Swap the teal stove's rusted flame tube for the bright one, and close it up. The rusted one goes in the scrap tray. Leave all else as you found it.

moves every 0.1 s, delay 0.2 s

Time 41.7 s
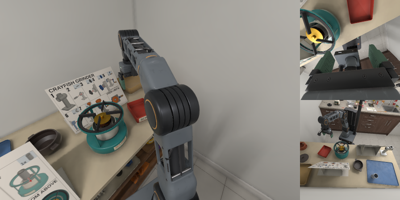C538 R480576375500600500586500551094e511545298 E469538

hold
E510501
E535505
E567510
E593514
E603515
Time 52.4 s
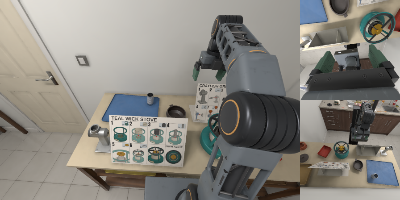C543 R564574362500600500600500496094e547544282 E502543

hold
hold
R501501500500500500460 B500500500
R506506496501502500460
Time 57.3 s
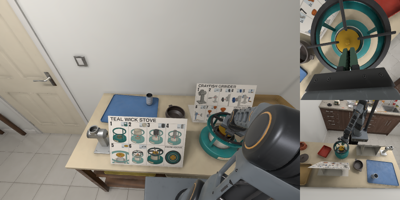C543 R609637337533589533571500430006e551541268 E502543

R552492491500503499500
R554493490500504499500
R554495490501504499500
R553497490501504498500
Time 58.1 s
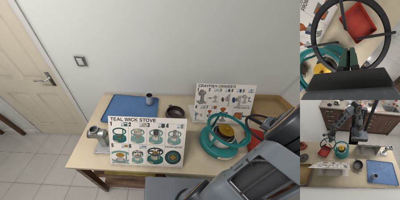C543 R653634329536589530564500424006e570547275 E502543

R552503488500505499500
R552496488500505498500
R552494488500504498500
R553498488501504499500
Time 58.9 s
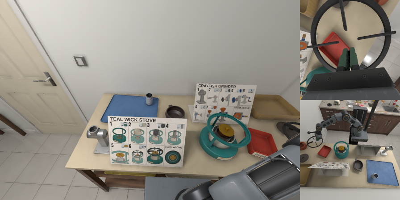C543 R699639318539589525554500416006e600570279 E502543

R523547495501504499500
R516550497500504499500
R510551499500503499500
R506551500500503499500
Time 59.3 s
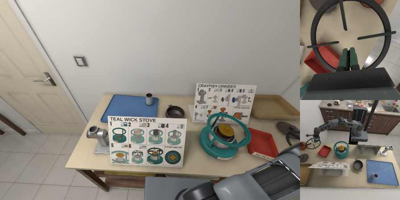C543 R712658315541588523549500413006e612590280 E502543

R503543500
R501534501500501499500
R500523501
R500515501501501499500
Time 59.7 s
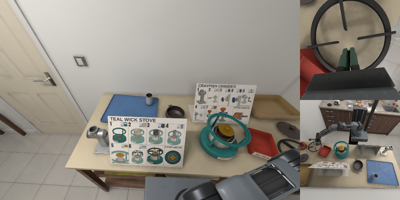C543 R714679314542588521546500411006e616606281 E502543

R500508501
R500508500500500499522
R500505500
hold
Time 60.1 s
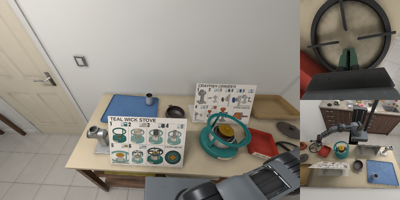C543 R715686314542588521545500411006e617612281 E502543

hold
hold
hold
hold
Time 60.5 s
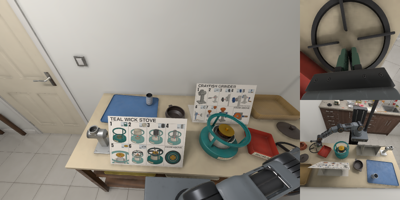C543 R715686314543588521545500411017e617613281 E502543

hold
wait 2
R500491500
R499482500500500500506
R496475501500499501500
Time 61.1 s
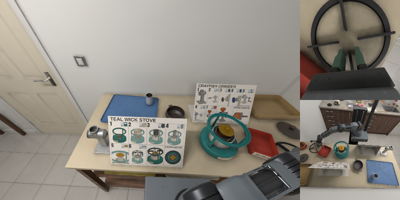C543 R715686314543588521545500411028e617613281 E502543

R491471503499498502500
R480468507498498502500
R468467510498497503500
R462468511497495503500
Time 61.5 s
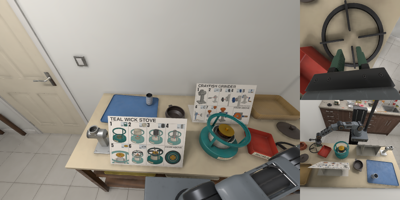C543 R712674315541589521547499412034e616603281 E502543

R459471512497495504500
R458473513497495505500
R457474513496494505500
R457475513496494505500
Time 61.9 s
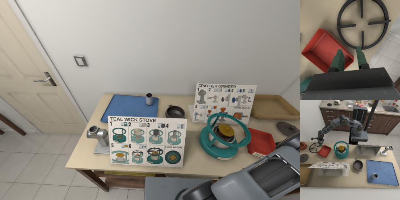C543 R695661321536591520552499415034e607581283 E502543

R456476513496494505500
R455476513496494505500
R455477513496494505500
R455478513496493506500
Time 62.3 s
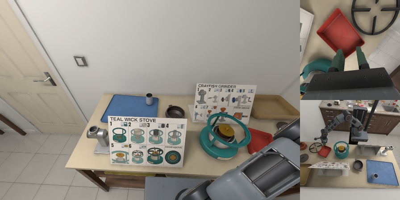C543 R676650327528594518560497420034e595566284 E502543

R455479513496494506500
R453481513496494505500
R452485513496494505500
R451488513496494505500
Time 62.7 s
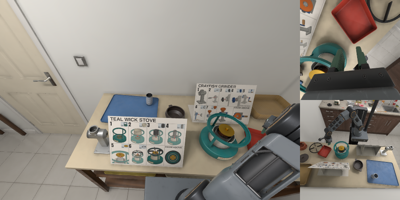C543 R656640332519597515567498426034e583556284 E502543

R450491513496494505500
R449494513497495505500
R450496513497495504500
R454497513497496503500
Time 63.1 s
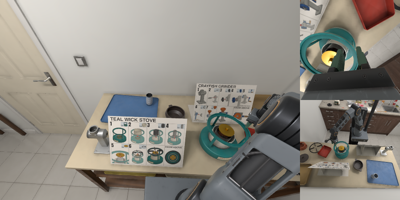C543 R634635338512599510574498433034e572550283 E502543

R461498511498497503500
R473501508499498503500
R484504505
R493504502
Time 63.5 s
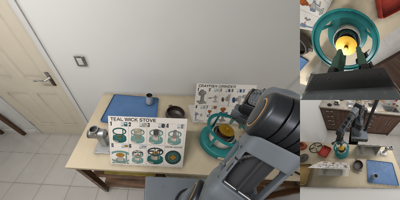C543 R615634343507599508578499437034e563546282 E502543

R498502501
R500501500500499500500
hold
hold
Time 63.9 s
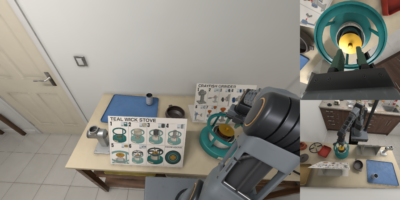C543 R612635344506600507578500437034e562546282 E502543

hold
R499509501
R499518501499501501500
R499522501
R500522501500500500466
